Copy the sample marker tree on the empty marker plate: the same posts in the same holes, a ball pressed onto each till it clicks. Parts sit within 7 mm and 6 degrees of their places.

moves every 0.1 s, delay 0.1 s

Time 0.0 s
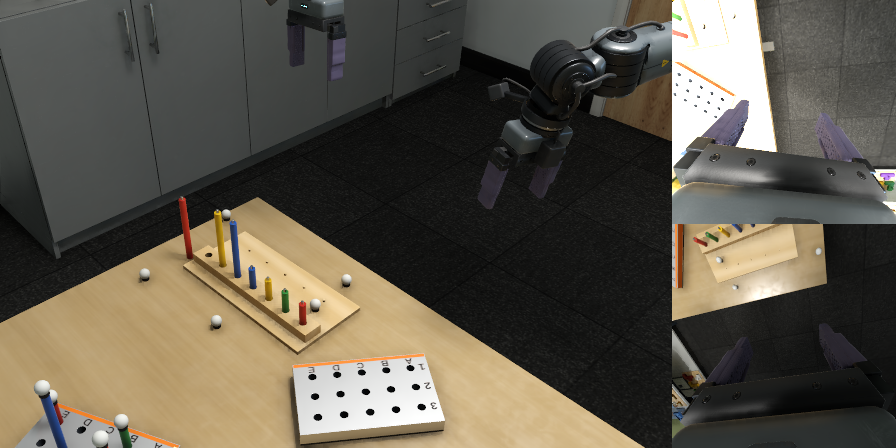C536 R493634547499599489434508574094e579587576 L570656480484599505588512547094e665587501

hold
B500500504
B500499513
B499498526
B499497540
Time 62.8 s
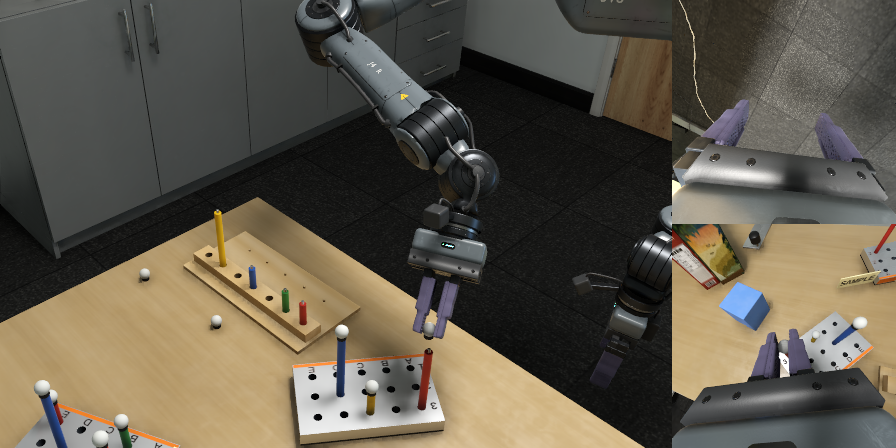C536 R533670417474569433407499536017e500606524 L616726458484599495545512589094e682657530

hold
hold
hold
R500503500
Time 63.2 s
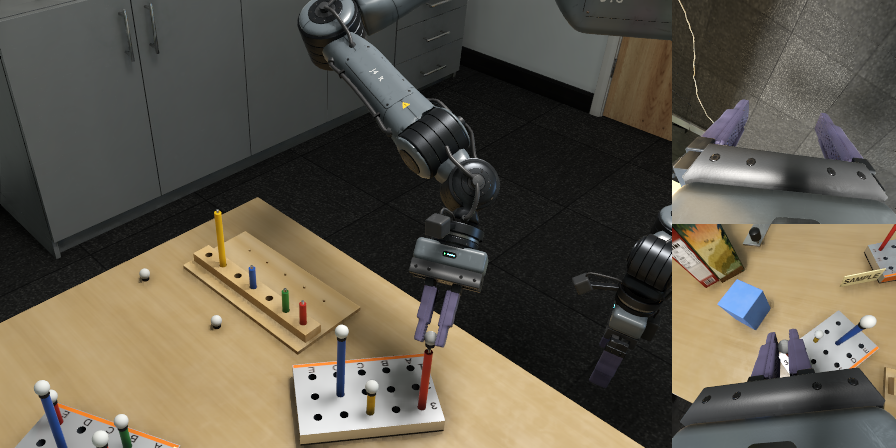C536 R533672417474569433406499535017e500606524 L616726458484599495545512589094e682657530

R500505501
R500504501
R500504500
R500505500
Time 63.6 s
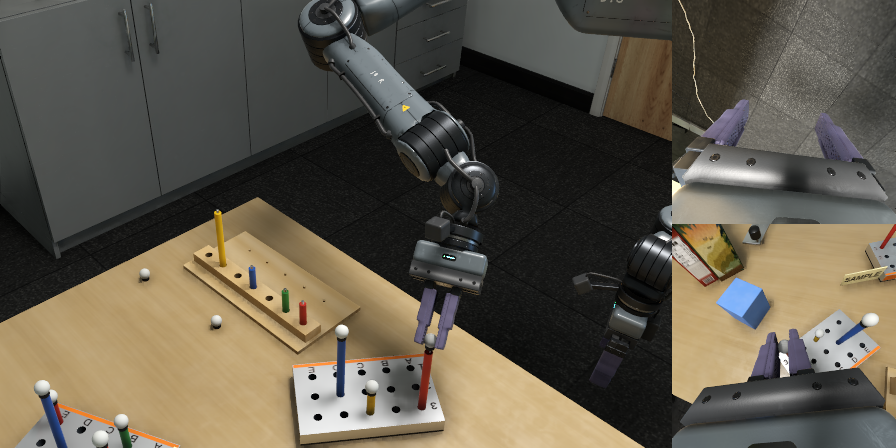C536 R533673417474569433406500535017e500607524 L616726458484599495545512589094e682657530

R500506500
hold
hold
hold
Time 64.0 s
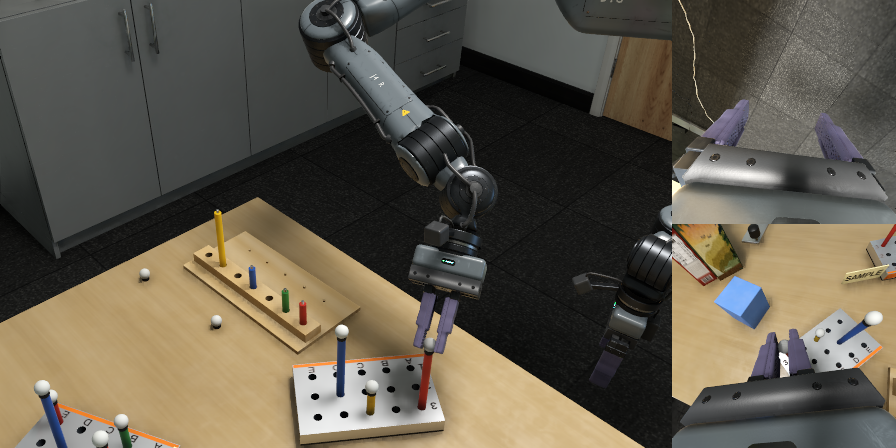C536 R533675417474569432406499535017e501607524 L616726458484599495545512589094e682657530

R501505502
R501508503
R501511504
R501513505
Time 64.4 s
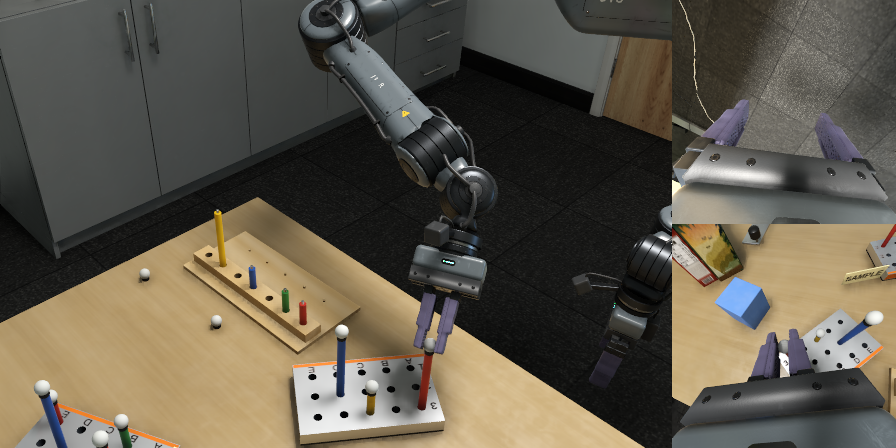C536 R533675417474568432406500535017e501607524 L616726458484599495545512588094e682657530

hold
hold
hold
R501506503
R500501501502499500514
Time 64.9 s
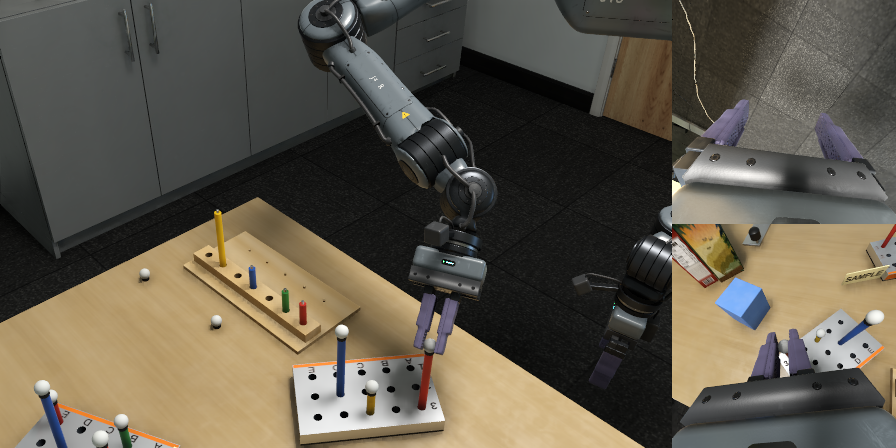C536 R533675417474568431407500536017e501607524 L616726458484599495545512588094e682657530

R500500500
hold
hold
hold
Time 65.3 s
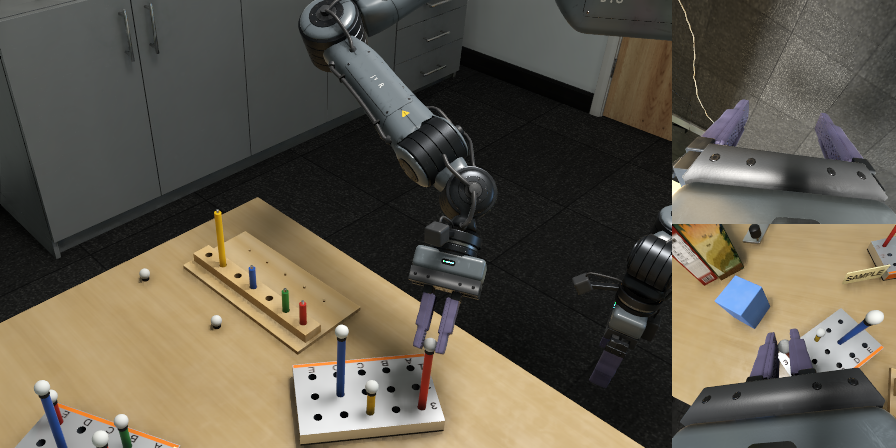C536 R533675417475569432406500535026e501607524 L616726458484599495545512589094e682657530

hold
hold
hold
R500489504500501500495
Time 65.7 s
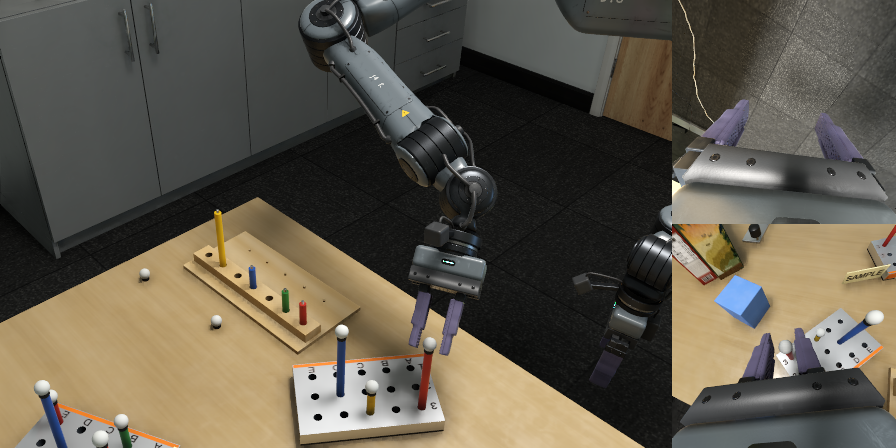C536 R533675417475569432406500535031e501607524 L616726458484599495545512589094e682657530

R499477509e494490503
R493469518500503500500
R485469527500504500500
R475484533500505500500
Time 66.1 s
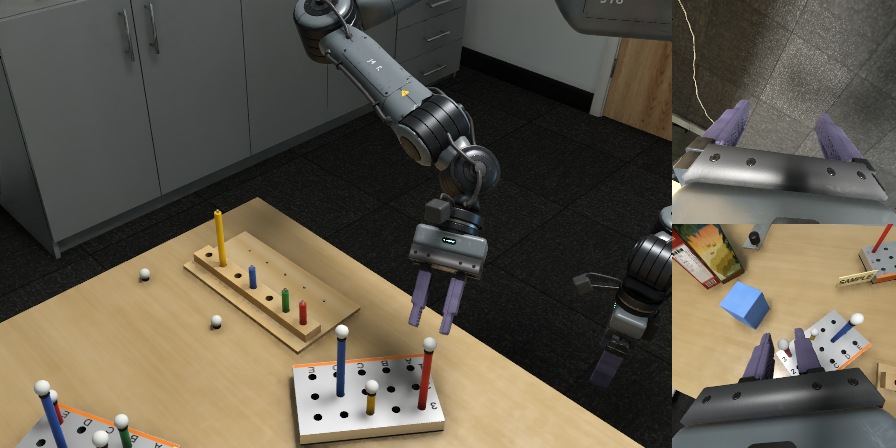C536 R532666421473569433407500537031e498604527 L616726458484599495545512589094e682657530

R467503536500505500500
R464514536500505500500
R464519534500505500500
R464521533499506501500
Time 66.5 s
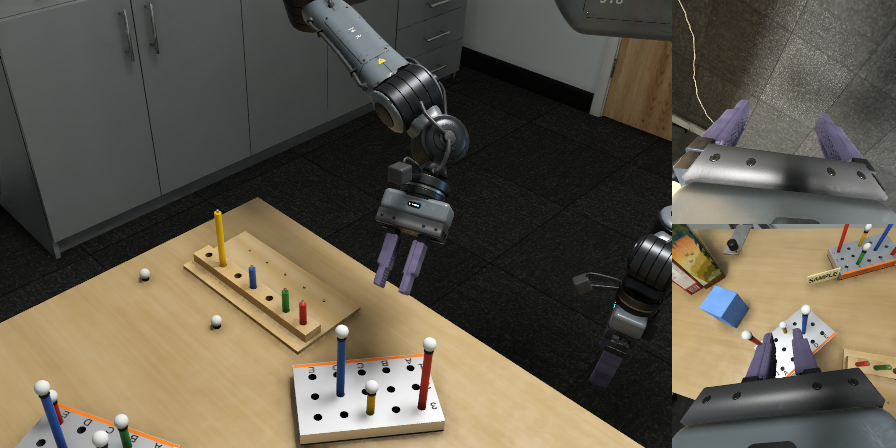C536 R519665437468569435410500544026e491596541 L616726458484599495545512589094e682657530

R464521534499506501500
R464521534499505500500
R464521533499505500500
R464521533499505501500
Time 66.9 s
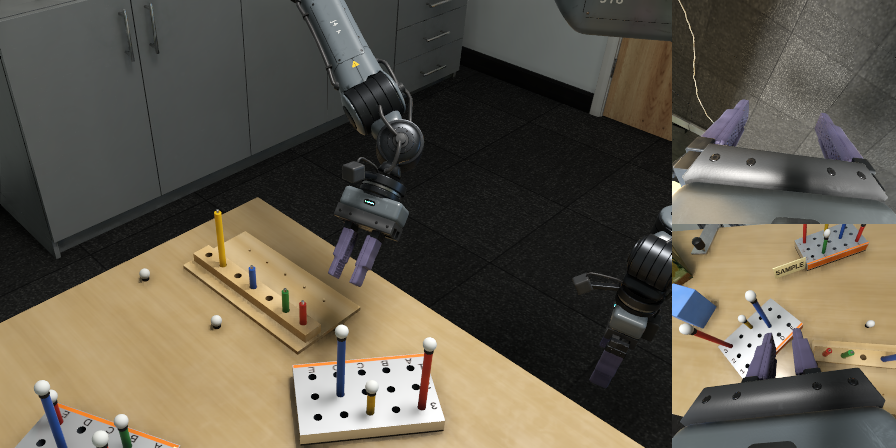C536 R503674452462568437414500551026e488589555 L616726458484599495545512589094e682657530

R465521532499505501500
R467523530500504500500
R470523525500504500500
R480520514
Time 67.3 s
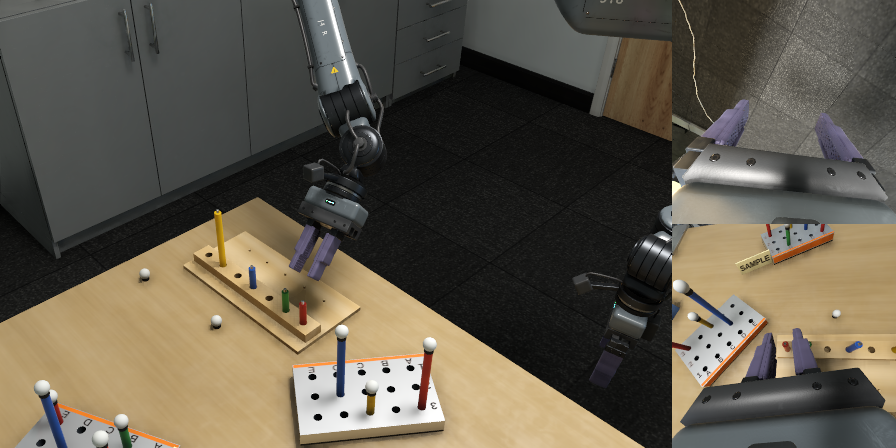C536 R488684467457567439418500557026e488585561 L616726458484599495545512589094e682657530

R491516505
R497509501500501500500
hold
hold
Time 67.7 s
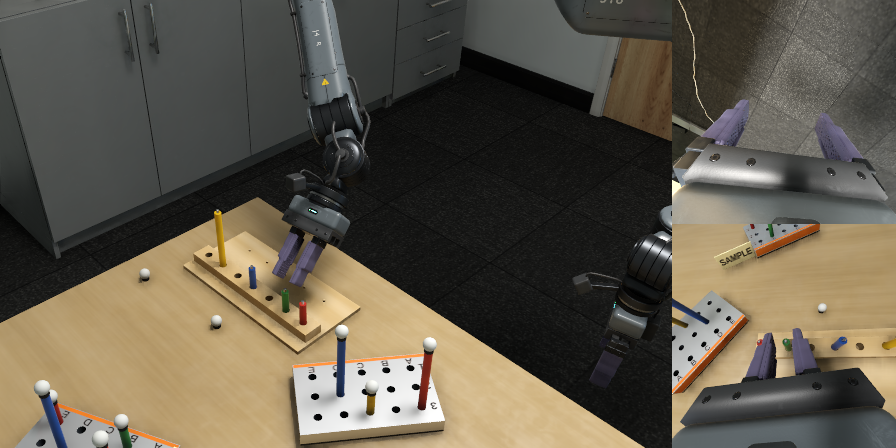C536 R482691470456567440420500560026e488587561 L616726458484599495545512589094e682657530

R498512497
R495524493
R497525493
R497520495
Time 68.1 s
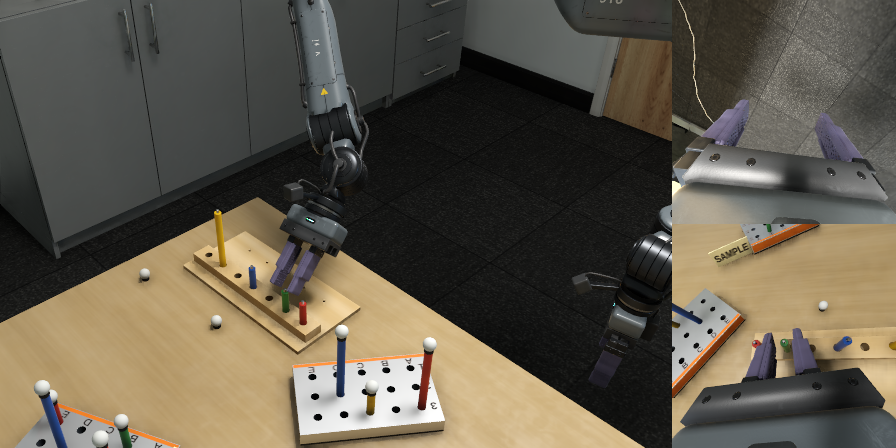C536 R481697469455567440420500560026e489592559 L616726458484599495545512589094e682657530

R498511498
hold
hold
R500500500500500500474
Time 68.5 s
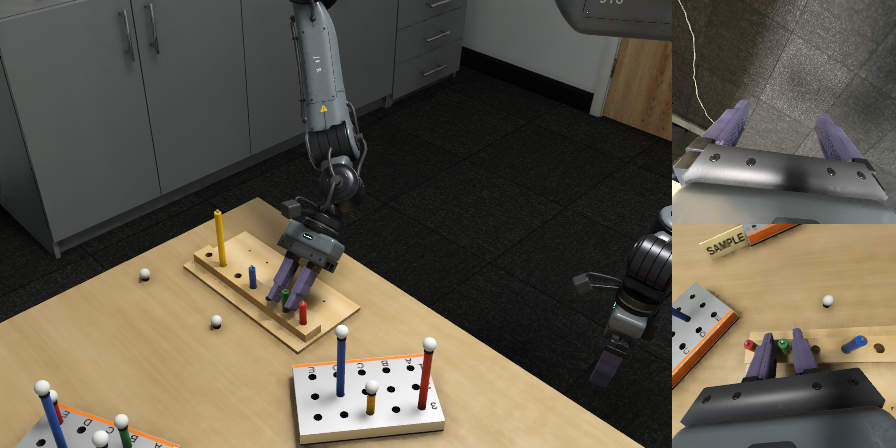C536 R480702468455567440420500560026e490596557 L616726458484599495545512589094e682657530

hold
hold
hold
hold
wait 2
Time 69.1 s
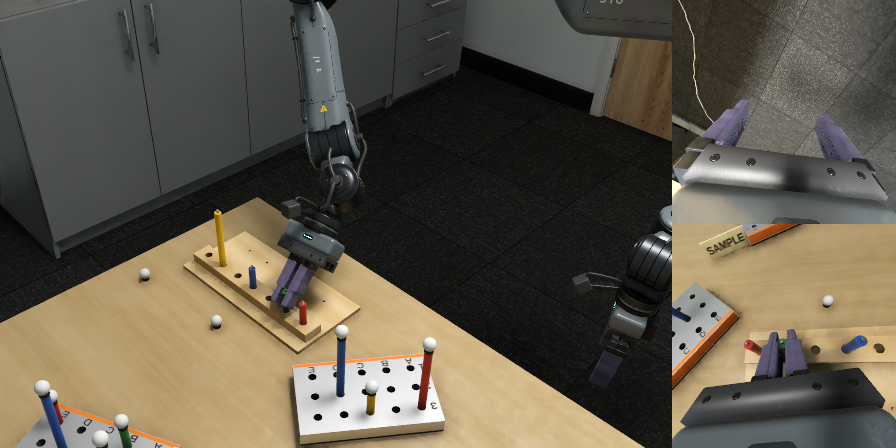C536 R480702468455567440420500560011e490596557 L616726458484599495545512589094e682657530

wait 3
R500489500
R500476500
R502465498500499500500
R508459493500497500500
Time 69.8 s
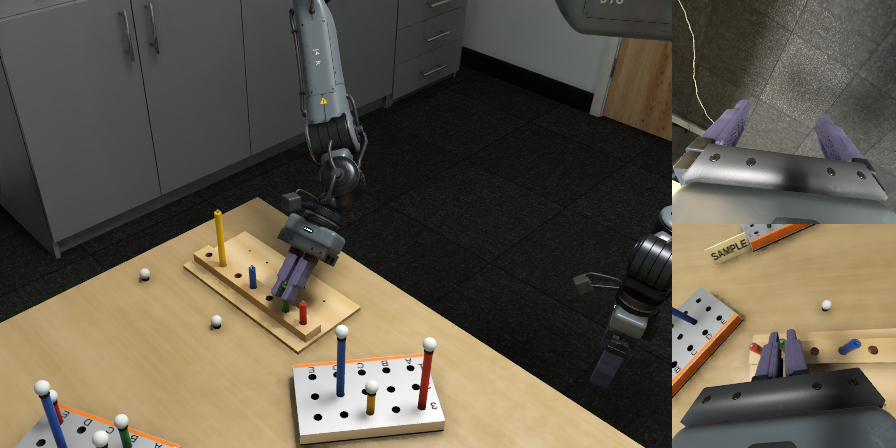C536 R480695468456567440420500560011e489589560 L616726458484599495545512589094e682657530

R519464484500496500500
R531476475500495500500
R538490470500494500500
R540500468500494500500e503519478
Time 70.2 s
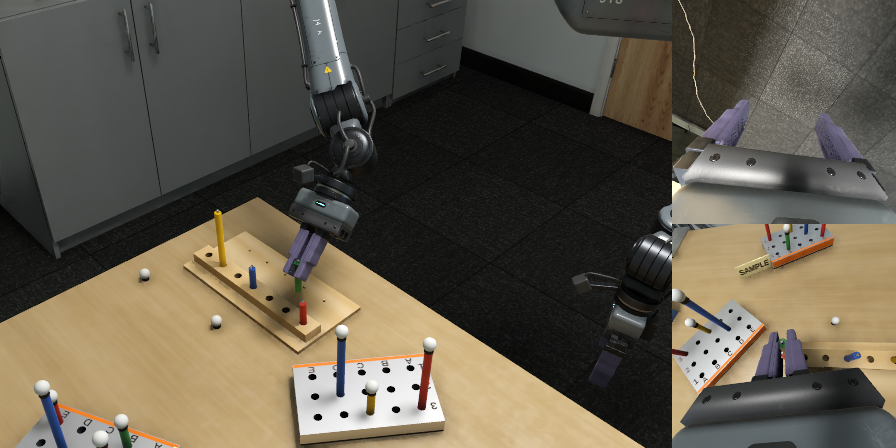C536 R490681459460567437416500554011e488588558 L616726458484599495545512589094e682657530

R540504468500494500500
R539505467500494500500
R540509469500494500500
R538512470500494500500
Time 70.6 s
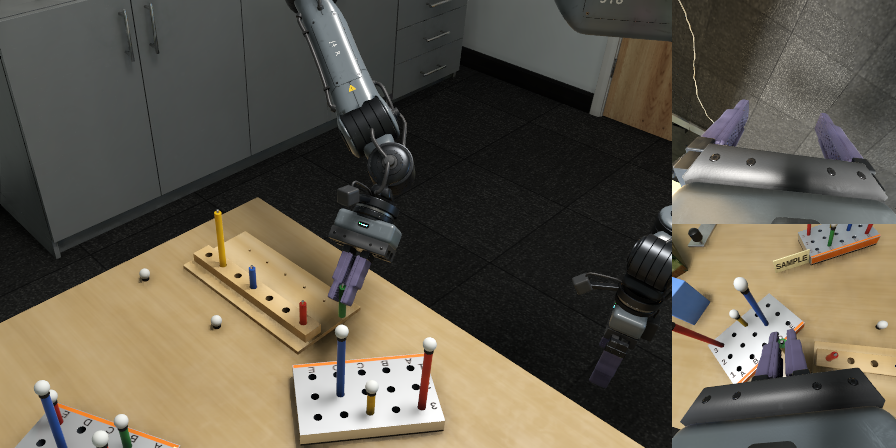C536 R506683446465567434412500547011e490596549 L616726458484599495545512589094e682657530

R532519475500495500500
R524525481500496500500
R513523491500497500500
R504517498
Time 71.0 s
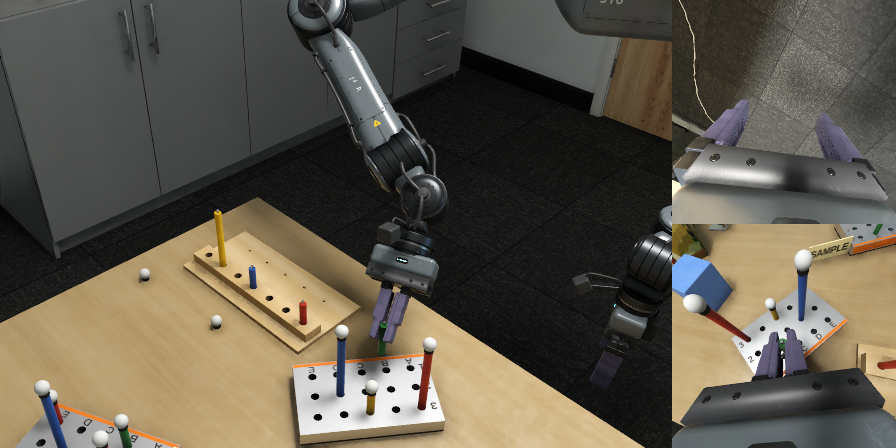C536 R521692434470567432408499539011e497609537 L616726458484599495545512589094e682657530

R499510501
hold
hold
hold
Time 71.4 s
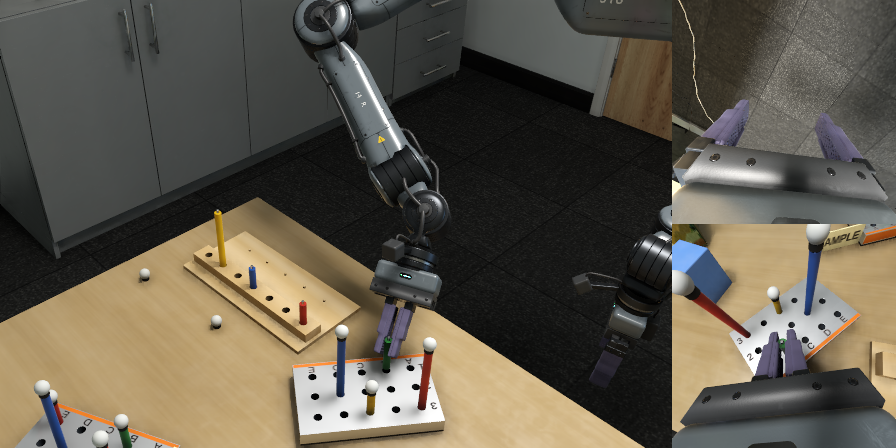C536 R521696434471567432408499539011e497610537 L616726458484599495545512589094e682657530

R500501500
R500503500
R501504500
R501504501
R500505501
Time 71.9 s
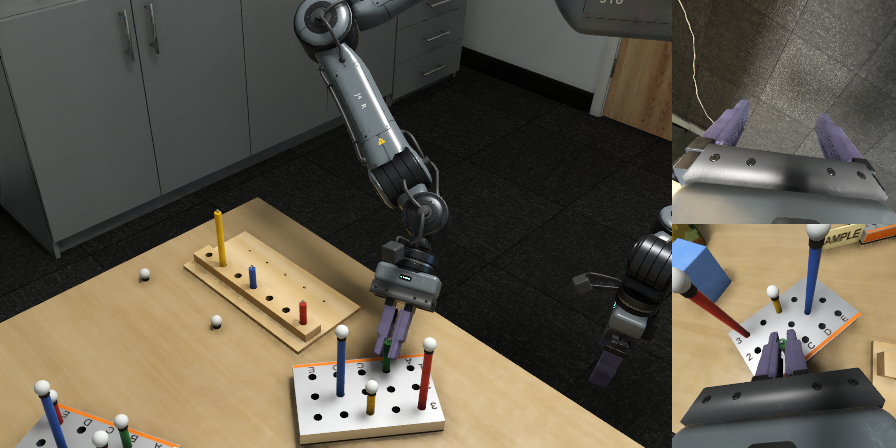C536 R521697434471567432408499539011e498611537 L616726458484599495545512589094e682657530

R500506500
hold
hold
R500500501
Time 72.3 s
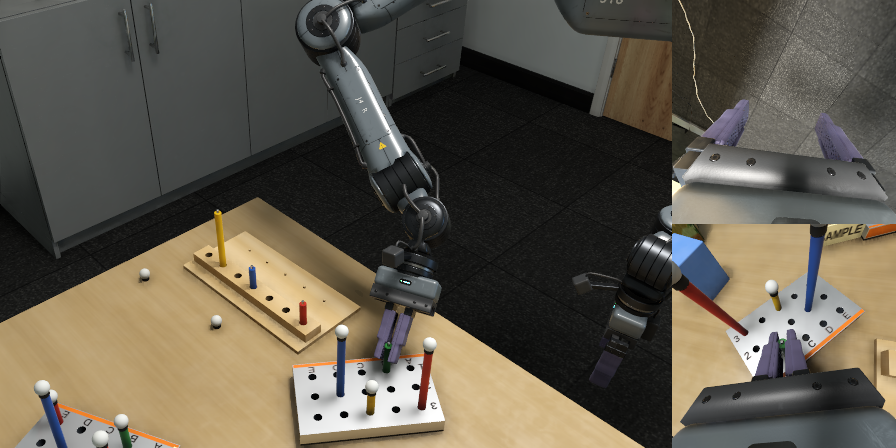C536 R521699434471567432408499539011e498612536 L616726458484599495545512589094e682657530

hold
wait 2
R500505499
R500510499
R500509500
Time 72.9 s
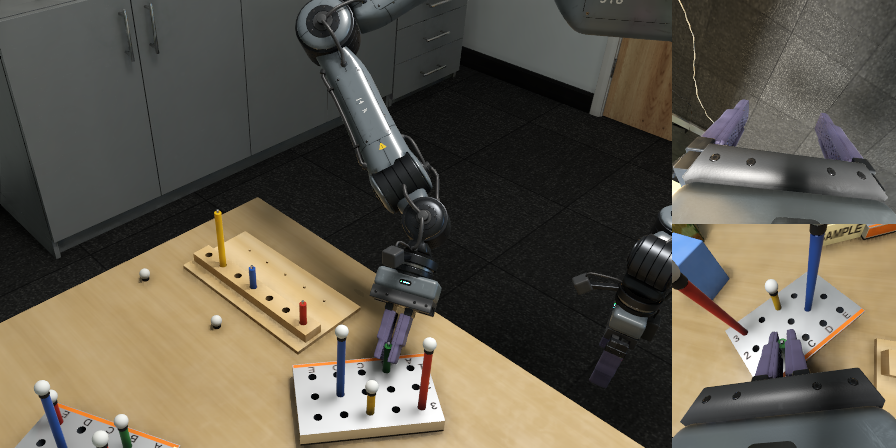C536 R521700434471567432408499539011e499612536 L616726458484599495545512589094e682657530

R500505500500500500515
R500502500
R500501500
hold
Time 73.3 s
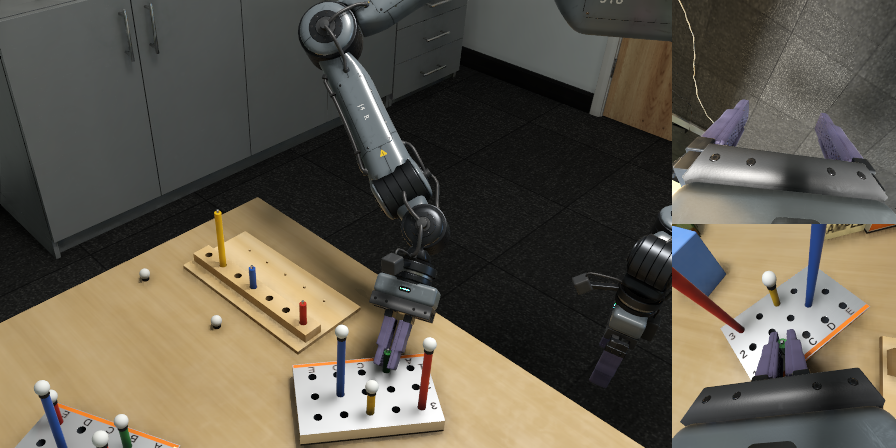C536 R521702434471567432408499539011e500613535 L616726458484599495545512589094e682657530

hold
hold
hold
hold
R500489500500501500510
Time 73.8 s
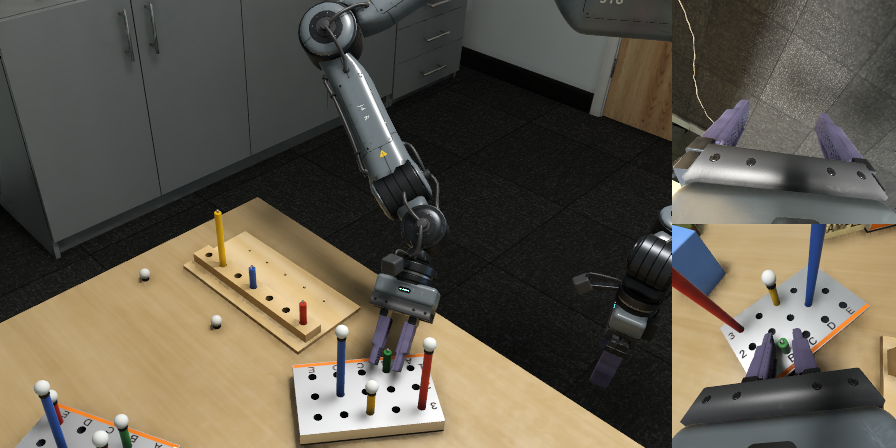C536 R521703434471567432408499539026e500613535 L616726458484599495545512589094e682657530

R499476500500503500500
R496464501500507500500
R494456502500511500500
R491453504500513500500
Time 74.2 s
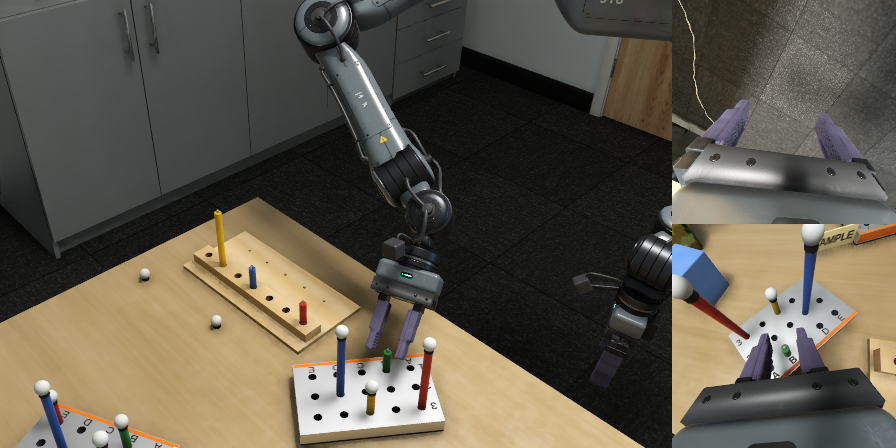C536 R521693435467567433410499544036e497610537 L616726458484599495545512589094e682657530

R487454506500514500500
R476461510500515500500
R466473514500516500500
R459494518500516500500
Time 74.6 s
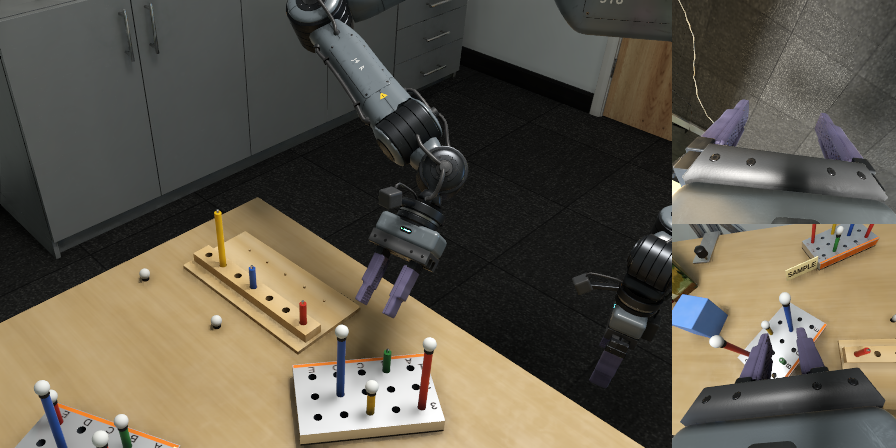C536 R514673438454567441421500562036e495606541 L616726458484599495545512589094e682657530

R456513520500517500500
R456521520501517500500
R457522520500517500500
R457523520500517500500
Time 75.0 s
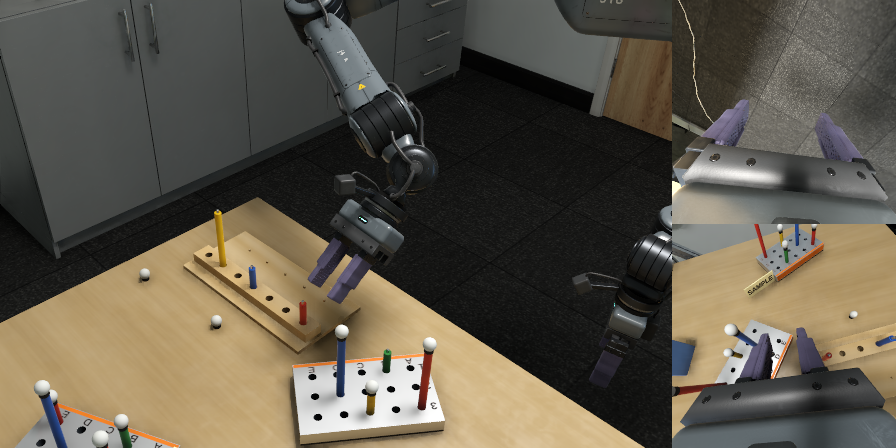C536 R493677447440567457442500581036e494606545 L616726458484599495545512589094e682657530

R457523520500516500500
R458523519500515500500
R458523520500515500500
R459523520500515500500
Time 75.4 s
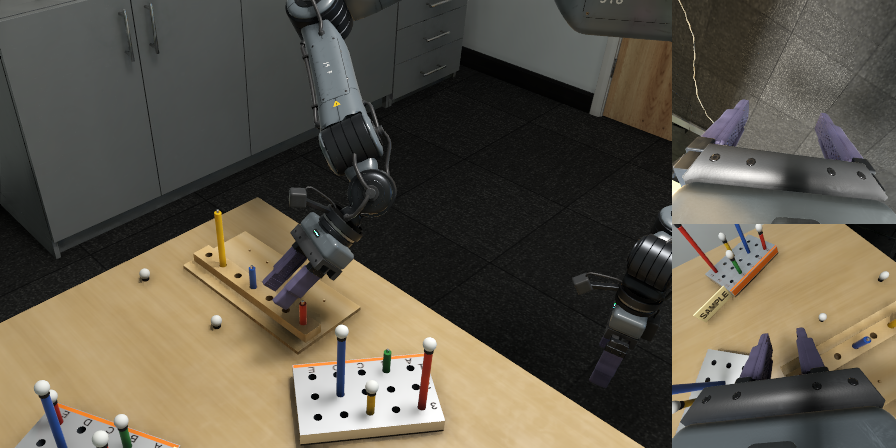C536 R474687456431567473464500593036e495608547 L616726458484599495545512589094e682657530

R460523519500514500500
R464523517500512500500
R469522514500510500500
R480519508500507500500
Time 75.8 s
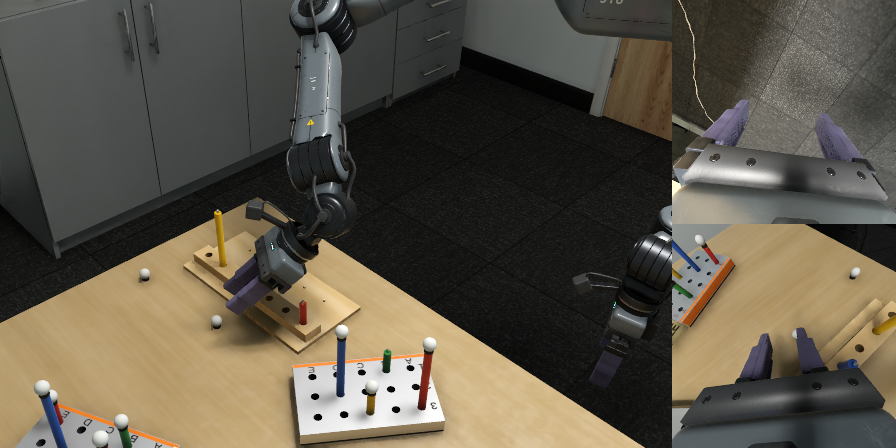C536 R458696464427567486482500598036e497611546 L616726458484599495545512589094e682657530

R490514503500504501500
R497508500
hold
R500500500
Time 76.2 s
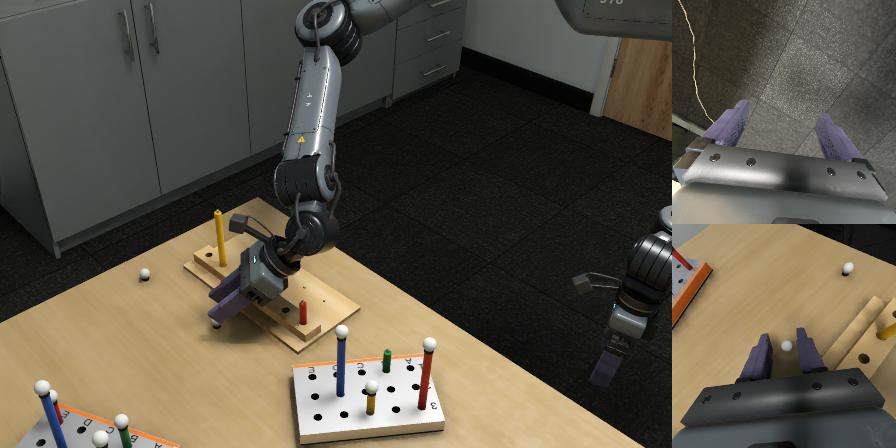C536 R452703466426566491489500599036e499614543 L616726458484599495545512589094e682657530

hold
R500501500
R498508500
R495515500
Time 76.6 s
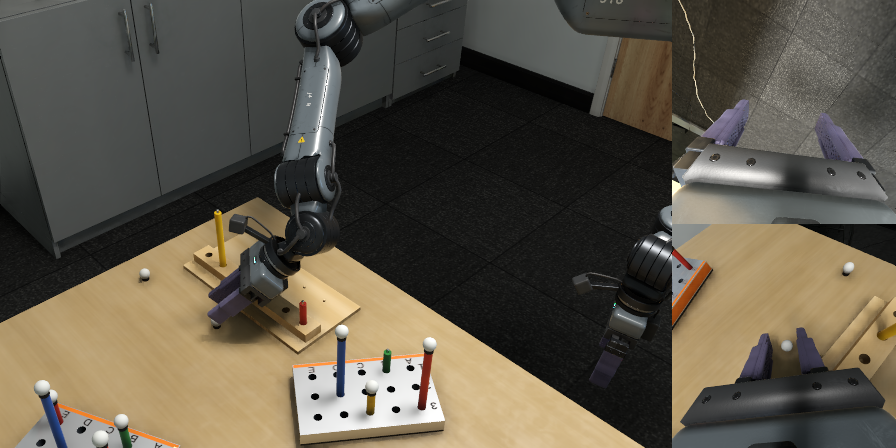C536 R452703466426566491489500599036e499614543 L616726458484599495545512589094e682657530

R496516500
R497513499
R498508499
R499502500
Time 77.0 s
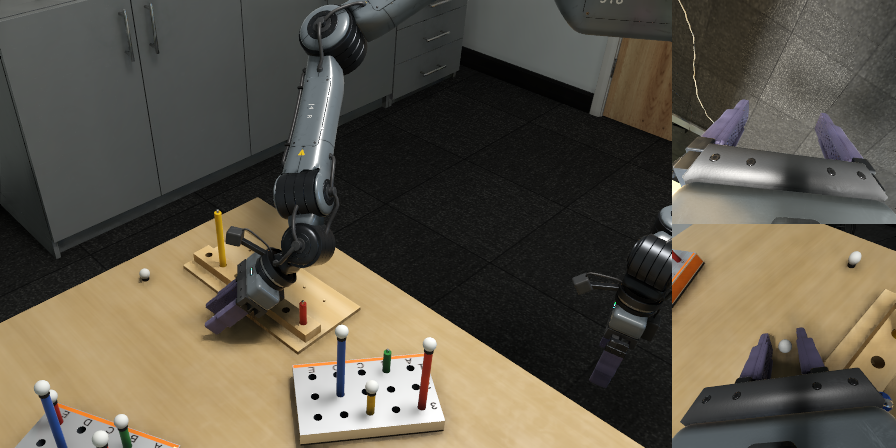C536 R450710466426566491489500599036e501617540 L616726458484599495545512589094e682657530

hold
R500500501500500500464
hold
hold
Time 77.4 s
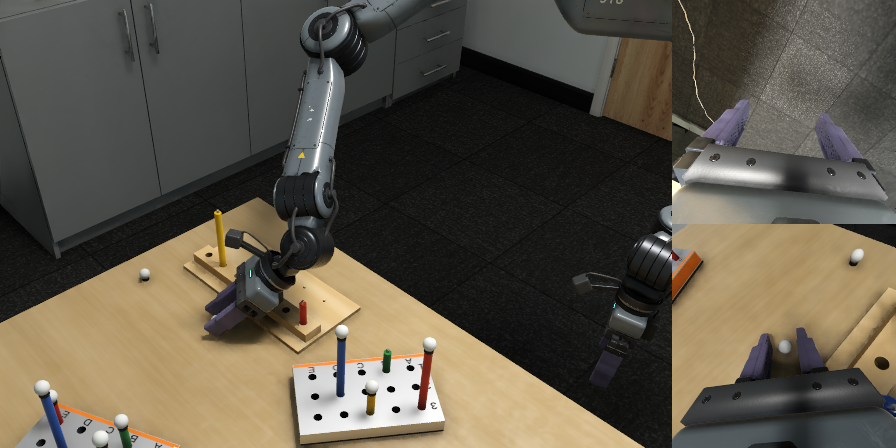C536 R450710466426566491489500599036e501617540 L616726458484599495545512589094e682657530

hold
hold
hold
hold
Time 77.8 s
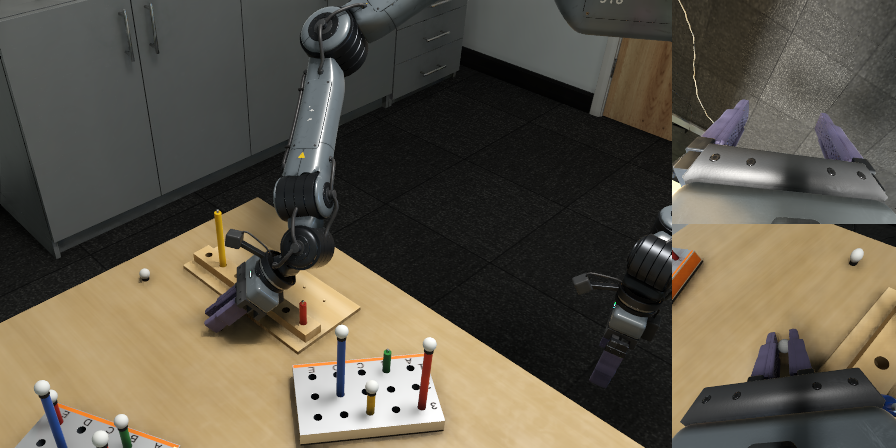C536 R450710466426566491489500599017e501617540 L616726458484599495545512589094e682657530

hold
R501489499500499500500
R504477498500497500500
R515472493500492499500
R528472487500488500500
